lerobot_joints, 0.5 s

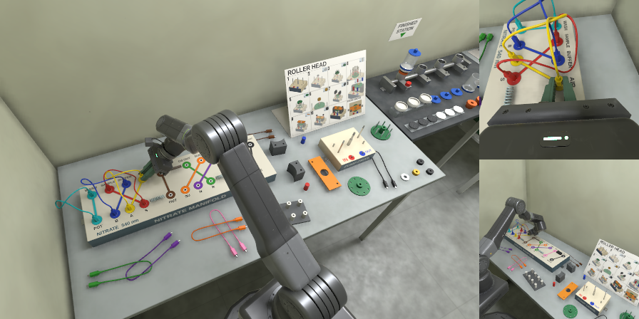R joints -1 65 54 56 62 -105, 734 133 75, 17 73 -66, 97 -22 0, 14. Torso joints 484. Base. Camera 58 265 1009, 45 -40 -80, -61 -79 5
{"j1.pos": -0.6, "j2.pos": 65.3, "j3.pos": 53.7, "j4.pos": 55.8, "j5.pos": 61.6, "j6.pos": -105.0, "grip.pos": 13, "t1.pos": 484.1, "forward.pos": 0.0, "left.pos": 0.0, "turn_left.pos": 0.0}

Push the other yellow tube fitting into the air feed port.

{"j1.pos": -0.7, "j2.pos": 65.3, "j3.pos": 53.7, "j4.pos": 55.7, "j5.pos": 61.5, "j6.pos": -104.9, "grip.pos": 27, "t1.pos": 485.2, "forward.pos": -0.1, "left.pos": 0.0, "turn_left.pos": 0.0}
